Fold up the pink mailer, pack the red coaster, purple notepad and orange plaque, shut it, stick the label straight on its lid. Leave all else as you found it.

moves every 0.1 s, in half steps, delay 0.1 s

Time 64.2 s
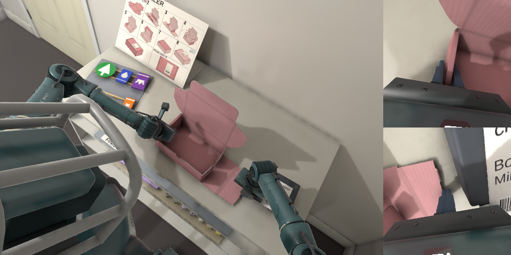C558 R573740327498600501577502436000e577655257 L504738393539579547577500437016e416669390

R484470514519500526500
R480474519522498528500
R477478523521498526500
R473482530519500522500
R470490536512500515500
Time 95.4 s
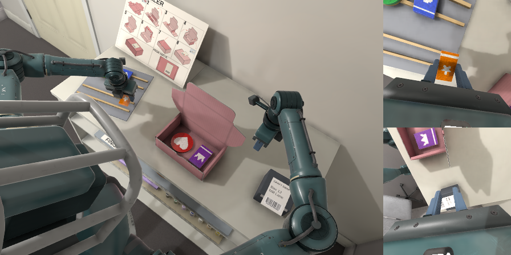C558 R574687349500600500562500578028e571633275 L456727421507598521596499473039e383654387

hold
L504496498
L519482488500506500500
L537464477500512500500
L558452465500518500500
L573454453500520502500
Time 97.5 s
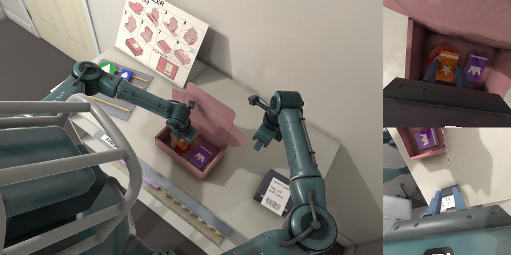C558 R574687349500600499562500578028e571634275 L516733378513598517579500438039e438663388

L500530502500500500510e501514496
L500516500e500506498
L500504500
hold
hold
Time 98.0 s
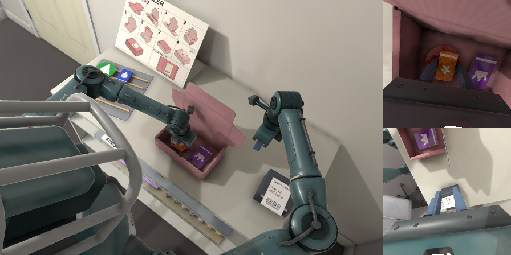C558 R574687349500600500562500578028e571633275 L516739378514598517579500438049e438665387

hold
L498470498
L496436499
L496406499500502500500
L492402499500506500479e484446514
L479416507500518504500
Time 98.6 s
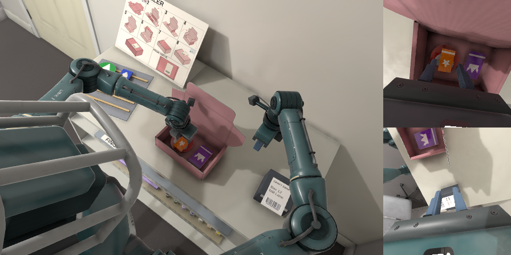C558 R574687349500600499562500578028e571633275 L515724378514598517578500437049e436660388

L464438517499530508500
L458458521499536508500
L458470521501536506500
L458474521501536508500
L458474521501536508500
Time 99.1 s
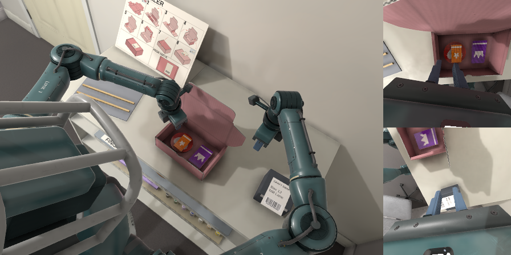C558 R574687349500600499562500578028e571634275 L505710383513598514556504418028e426650392

L463476523499536508500
L465474525499538508500
L471474524501536508500
L479476525501536506500
L487476526499536506500e486480500
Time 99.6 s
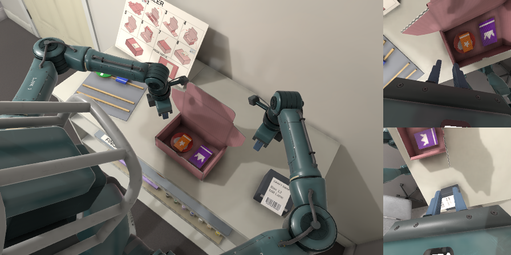C558 R574687349500600499562500578028e571634275 L495703389510599510525507403028e416647393

L491476527499538506500e496482500
L498476529499538506500
L504478530501536506500
L510478529501538506500
L518474530499538504500
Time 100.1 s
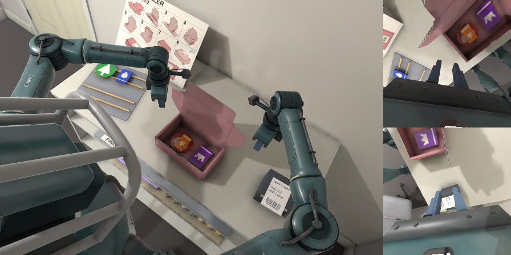C558 R574687349500600499562500578028e571633275 L494696397506600506489507401028e415643393

L520476532499538504500
R497500504 L522478531499536504500
R481500527 L524478531499536506500
R464500551 L526478531499538504500
R455502562 L524478531499538504500
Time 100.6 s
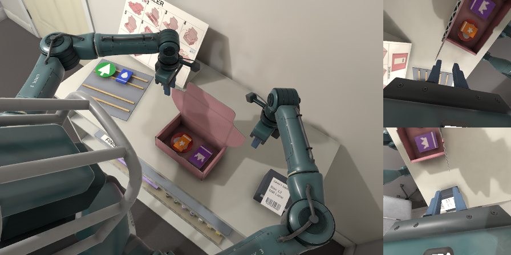C558 R571687353500600500562500578028e570633278 L500690405503600502455503411028e424641392

R457502558 L522478530499534504500
R472500536 L514486518500520502500
hold
hold
hold
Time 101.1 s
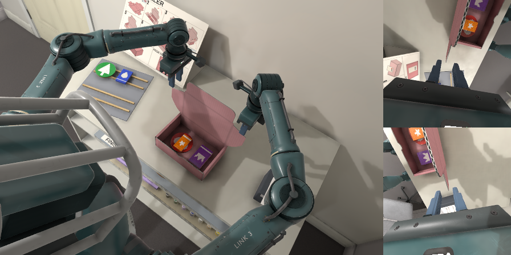C558 R564687363500600499562501578028e563634289 L504686410501600501438501421028e431639391

L500500500500500500500
hold
R502510500 L500508500
R502526500 L500526500
R502540500 L500540500
R504546500 L500546500
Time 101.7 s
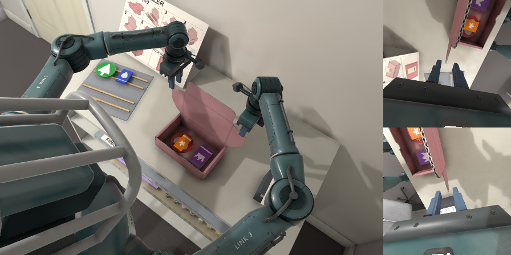C558 R564691363500600499562500578028e564635289 L504690410501600501438501421028e431640391

R504546500 L498544500
R504544498 L498542500
R502532500 L500532500
R500514500
hold
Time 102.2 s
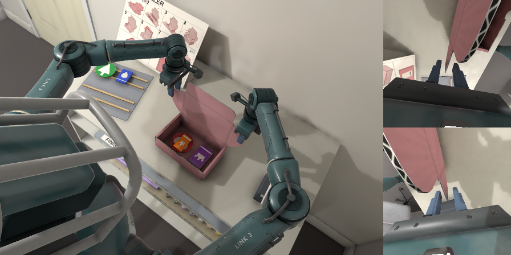C558 R565701363500600499562501578028e565641289 L504700410501600501438501421028e431646391

hold
R500500500500498500472 L500500500500500500472
L500500500
hold
hold
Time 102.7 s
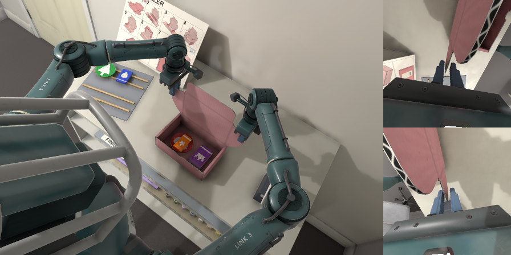C558 R565701363500600499561500579011e565641289 L504700410501600501438501421010e431646391

hold
hold
hold
hold
R498500496500510500500 L500500498502492500500
R493500493500524500500 L495500493502476500500
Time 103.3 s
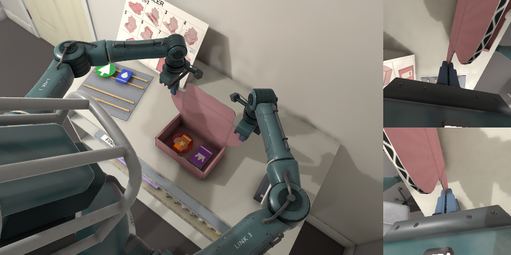C558 R565701363500600500562500578002e565641289 L504700410501600500439501421002e431646391

R491500491500534500500e505492491 L493500489500466500500
R489500489498536500500e503490494 L494500487500464500500
R489500491498538500500 L494500487500464500500
R489500491498538500500 L494500487500462500500e488494503
R487500492498538500500 L496500486500462500500
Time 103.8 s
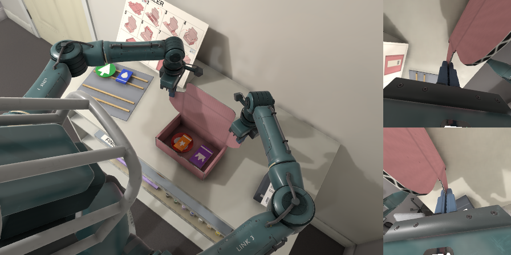C558 R563701360501600500583499555002e566640286 L502700407501600501466501406002e428646392

R487500492498536500500 L498500486500464500500
R487500494498536500500 L498500484500462498500
R485500496498538500500 L498500484500462498500
R485500496498538500500 L500500486500464498500
R485500496498538500500 L502500486500464500500
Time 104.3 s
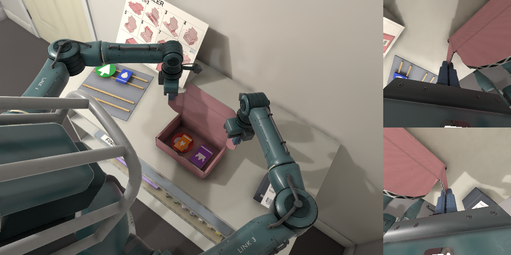C558 R559701359501600500597499523002e567639285 L501700403501600501501501400002e427646392

R486500498498538500500 L502500486500462500500
R486500498498536500500e497494504 L502500486500462498500
R486500500498536500500e496494502 L504500487500462498500e500496502
R486500500498538500500e496492502 L504500487500464498500e502494502
R486500502498538500500 L506500487500464498500e502498500
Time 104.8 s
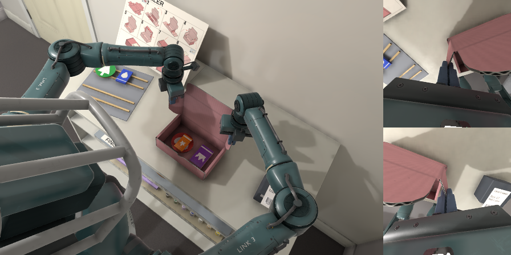C558 R555701359500600500599500489002e567638285 L502700399501600501535501406002e427646392

R486500502498536500500 L506500487500462498500e504500500
R486500502498538500500 L507500489500462498500e506500499
R486500504498538500500 L509500489500464498500e506500499
R489500505498538502500 L509500491500462498500e508500499
R489500507498538502500 L509500491500462498500
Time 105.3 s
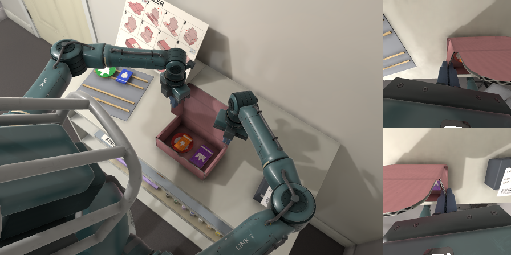C558 R551701360501600500590500456002e565637287 L504700395501600501564501424002e429645392

R494500503498530500540 L503500496500470498540
R505500495498514500540 L495500505500486498540
R515494490500498502540 L489494511500502498540
R513484490500482502540 L489482511500516498540
R517468492500472500534 L488468516500526500532
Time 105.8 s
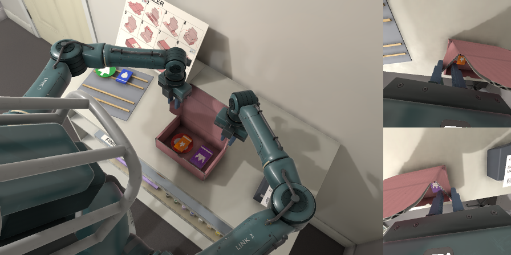C558 R552700359500600500583500444025e565637287 L504699396501600501574500433026e429646392

R522454495500466500500 L489454522500534500500
R526458497504466503500 L491460523500536496500
R522482497511468507500 L492482519499532488500
R520498498515470510500 L492498517496532482500
R518502498518470512500 L492502517494530481500
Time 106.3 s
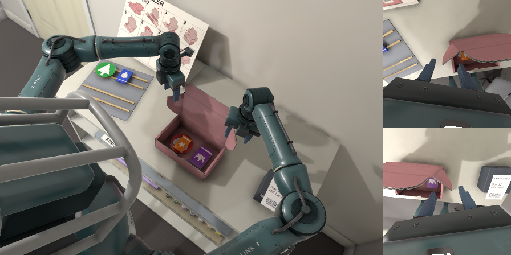C558 R557692358497600505596505472054e568635282 L501691401507600499550496414054e424643392

R518502498518470512500 L494500517493530479500
R516502496518470512500 L494502515494530481500e464510502
R516502496520470512500 L492502515494530481500
R516500498520470512500e513514472 L492500517496530480500
R516500498520470512500 L492500517495530478500
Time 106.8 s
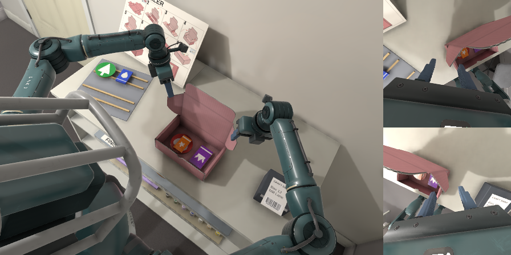C558 R562692357482597519598518502054e573640273 L499691406524596488522483404054e414646393

R518500498519470510500 L492500515493530479500
R516504496519470510500 L494504513496530480500
R514506498519472510500 L496506513497530478500
R512508502521472509500 L498508514497528478500
R511510505523472507500 L500510514499526476500
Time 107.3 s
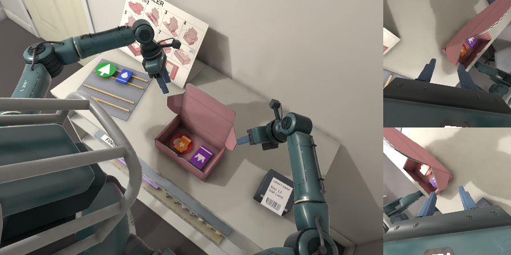C558 R566693356467590529592523533054e576646267 L497692410538589476490478403054e409652393

R511514505525474505500 L505514509501526476500
R509518507525476505500 L507518509501526474500
R505520511527476507500 L509520509503526473500
R504522514529476506500 L509522509503524473500e500520496
R505522511529476504500 L509522507502524471500
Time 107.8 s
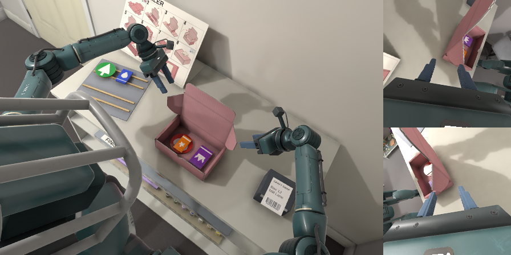C558 R569698359452578541578516561054e576656264 L499697413552578464459486410054e407659392

R505522509529476502500 L509522507504524471500
R503522512529476504500 L509522507504524471500
R503520512529476504500e490526513 L509520507503524473500
R503516508523482503500e494514513 L507516505503518479500
Re497508506 L504508503503508490500
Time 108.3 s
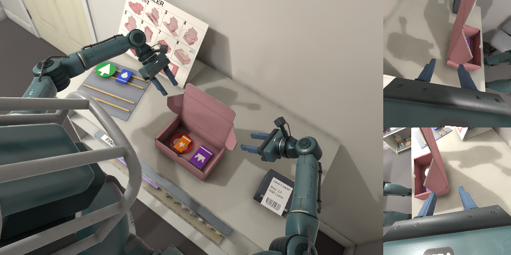C558 R570704361441565547563502578054e574663266 L501703414560566454440499420054e410665391

hold
R500500500
hold
R491500509500498500500 L507502489500498500500
R472500522500494500500 L519500471500496500500
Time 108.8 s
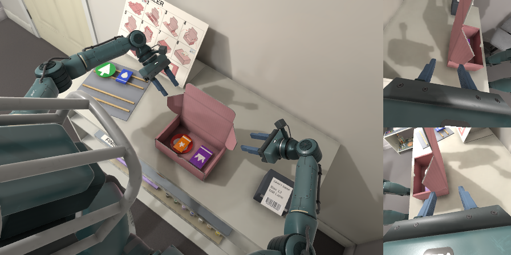C558 R570704361440564547562500579054e573664267 L501703414561564454439502421054e411666391

R461500523 L521500461500496500500
R459500511 L515500462
R464500502 L514500464
R466500504 L516498468
R465500512 L523500471
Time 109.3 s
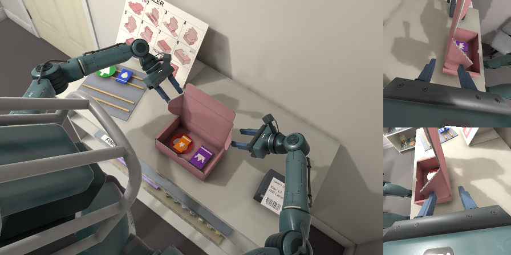C558 R559704365439564546560500580054e572665269 L507703404562565455440502420054e408668390

R468500518 L527500474
R470500520500500500460e496494517 L528500478498500500460e514496502
R472500520500500500460 L528500478498500500460
R476500519500500500460 L524498483500500500460
R482500516500500500462 L521500487500500500463
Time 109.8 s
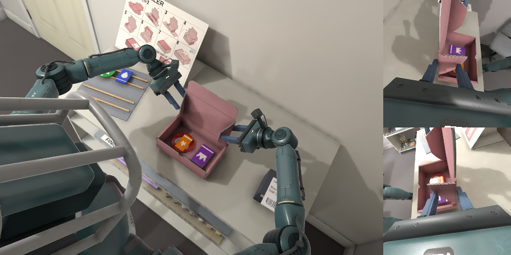C558 R553704370439564546560500580040e571665271 L513703398562564455440501420039e411668390

R488500514 L517500494
R493500511 L514500496
R499500510 L510500499
L506500503
R501500506
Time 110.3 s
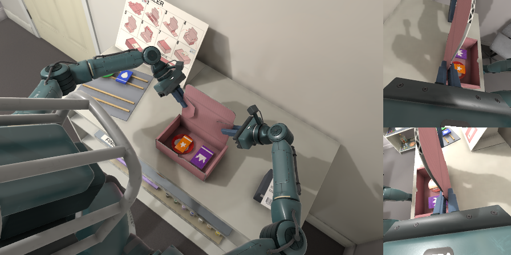C558 R551704373438565545559500581007e570665275 L516703397562564455440501420006e414668390

hold
hold
hold
R500500500500502500537 L500500498500498498538
R500500498 L498500498
R501502494 L494500499
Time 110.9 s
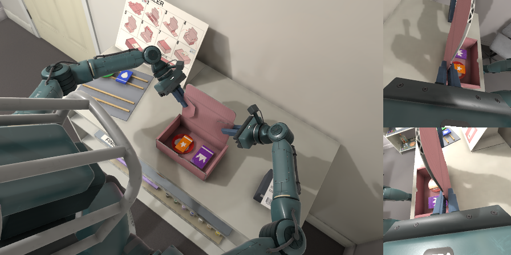C558 R551704373438564545559500581012e570665275 L516703398562564455440501420008e415668390

R505502489 L488500501
R512500484 L481502506
R520500479 L473502513
R532500470 L463500523
R546500462 L452500532
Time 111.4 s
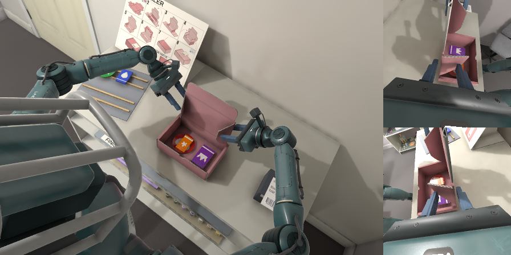C558 R553704369439565546560500580044e571665272 L512703399562564455441501420044e411669390

R555500457e512494468 L442500539
R558500463500500500460e509492477 L443498541500500502540
R550502498500500500460e496494517 L467480524499490510540
R539506535500500500460e481496559 L491460507497480521540
R521506554e471494576 L502452498495478527535
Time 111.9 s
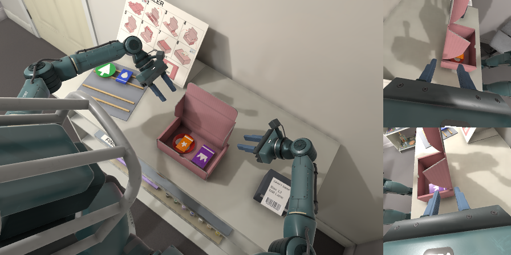C558 R567704361439565546560500580031e573664267 L499701408562566457443499418055e403666390

R506504552 L504450498495476527500
R487504540 L504448498495476527500
R474502532 L502448498495476527500e513452508
R467500528 L503448496495476527500e519452508
R467500524 L503450496495476527500
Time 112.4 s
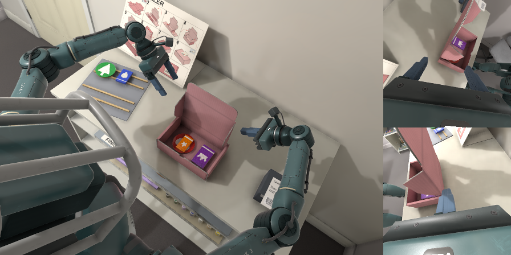C558 R567706373439565545560500580000e567663282 L500687407552579467466484407090e405655393

R465500523 L507454493495474525500
R467500524 L511456493497474525500
R465500525 L515460490499474524500
R469500522 L521466489499472522500
R481500512 L527472487499472522500
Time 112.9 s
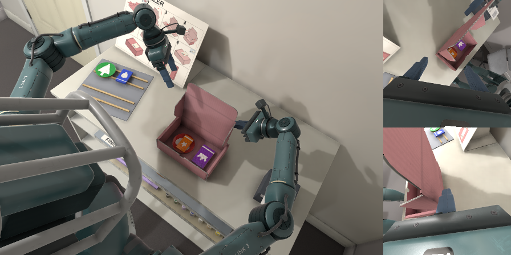C558 R557706380439565546560500580000e564664286 L502675405539589476494476403090e413644393

L530476484499470522500
R500500500 L534480482501470520500
L538484479502470520500
L542488479502470520500
L542490479502470518500
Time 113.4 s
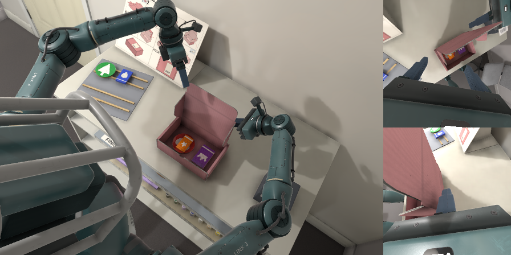C558 R555706382439565546560500580000e563664287 L511668401526595485526478406090e426636392

L542490479502468518500e560468476
L541490477504468518500
L543496474504468518500
L543504474504468516500
L541508473504468514500
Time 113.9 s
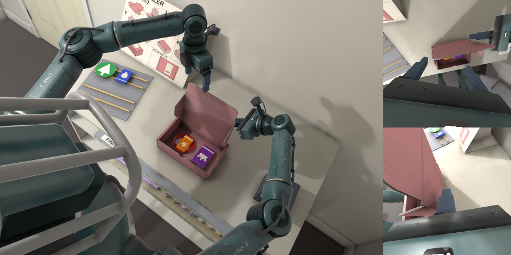C558 R555706382439565546560500580000e563664287 L522666394512599494556488418090e444629385

L541514471505468511500
L539516471505468509500
L535516473505470509500
L520510485503484506500
L507504495
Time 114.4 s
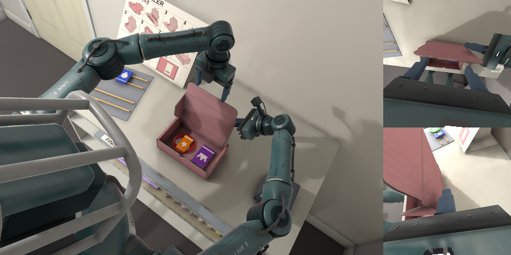C558 R555706382439565546560500580000e563664287 L533669387502600501579499439090e460628375

L500500502500500500500
hold
hold
R502500502500498500500 L509508507500498500500
R504500501500496500500 L518516512500496500500
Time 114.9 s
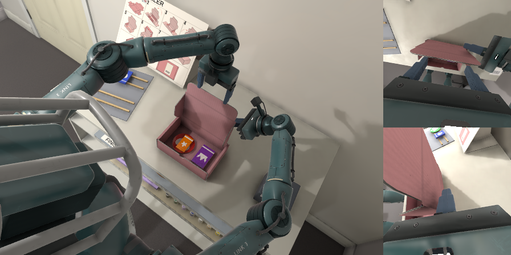C558 R555706382439565546560500580000e563664287 L534670386501600501580500440090e461629374

R500500498 L513520504
R497500492 L499518494
R495498489 L486512484
R493498489 L479510474
R491498491 L474514467e463500529
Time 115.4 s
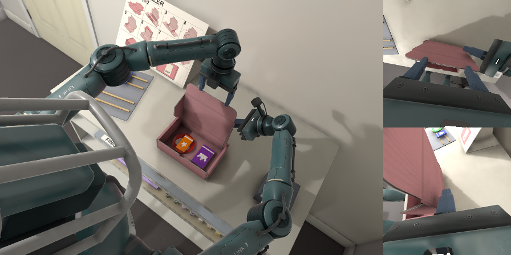C558 R555705381438564545559500581000e564664286 L535673386501600502581500442090e462630373

R493498491 L471518463e463498527
R495500493 L474522467
L476526473
R502502504 L479534476
L481542478
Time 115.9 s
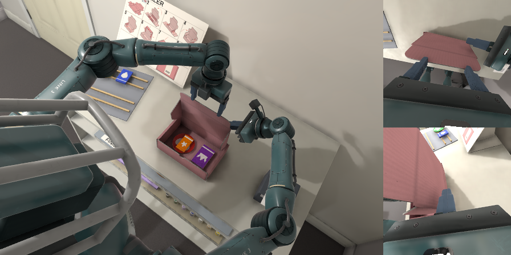C558 R553705378438565545559500581000e566665283 L529675377501600502581500442090e454630379

L484554482
L486562486
L489560489
R498498498e504494500 L489552491
R490498487e512496484 L484544484
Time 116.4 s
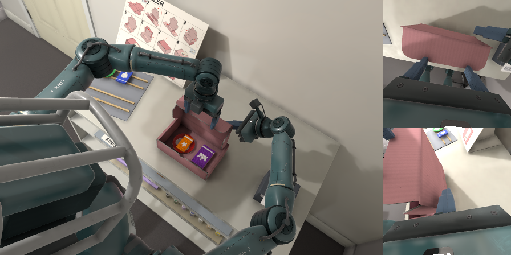C558 R553705379438564545558500581000e566665283 L525686371501600501581500442090e451635382

R483500476e518502469 L479540474
R480504470e520504463 L476548469
R478506469 L474558467
R476512467 L476564471
R475516465 L479568474e493526505
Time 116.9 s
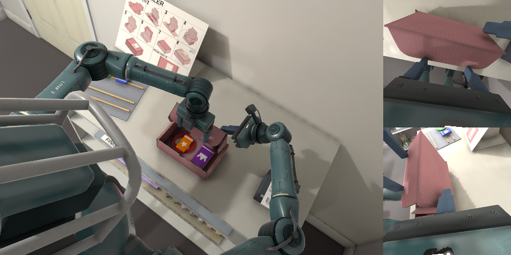C558 R549705373438565545559500581000e570665275 L520697364501600502581500442090e448640385

R478520469 L484566482
R480522472 L491560489
R483524476e503504479 L493552495
R485526478 L495546495
R485526480498498500500 L498544496
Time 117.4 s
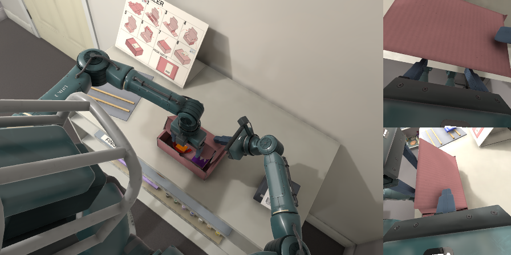C558 R543710365438564546559499581000e573668266 L516714359501600501581500441090e447647385

R488528483 L498546496
R490526487 L495532495
R490526487 L491516491
R490528487 L491506491
R493530489 L491500489
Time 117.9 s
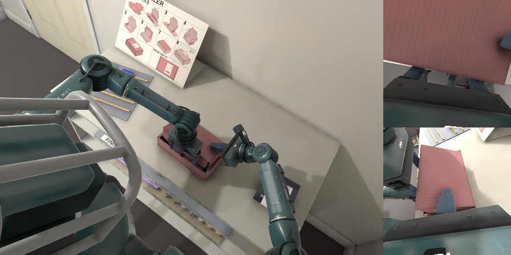C558 R540716361438564546559499581000e572671262 L514723356501600501581500441090e447653385

R493530491 L490492487
R495530493 L490484485
R497532494 L488476481
R500530498 L486474484
R500520500 L491482489
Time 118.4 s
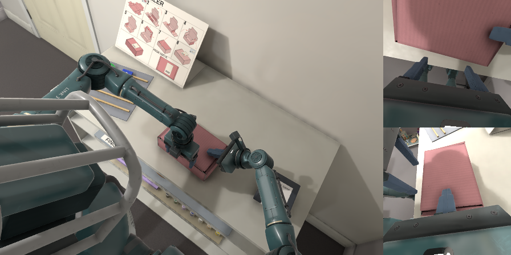C558 R539724359438564545558500581000e571675261 L511719352501600501581500441090e445650386

hold
hold
hold
hold
R507486493 L493486523500502500460
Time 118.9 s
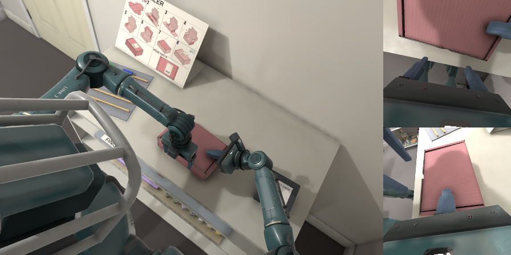C558 R539724359438564545558499581000e571675261 L510718351501600501581500442090e445650386

R514462486499502494534e516468480 L486472548500506500460
R522446479508506483500 L485464570500508500460
R526454468513510474500 L487464586500506500460
R531466462514512470500 L500472597500504500460
R533474462514514468500e507480463 L512486599e486490504
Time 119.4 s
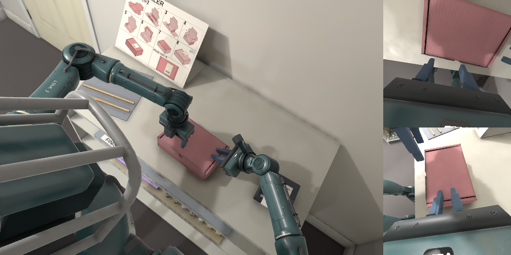C558 R544714353450569552562486577024e575667253 L507710368501600501578500438056e436646390

R535480459512514470500e510464432 L520496598500502500500e502494502
R538484453514514470500 L524498598
R542490448514512470500 L523498588
R545498444514512470500 L519500570
R549504439514512470500 L511500539
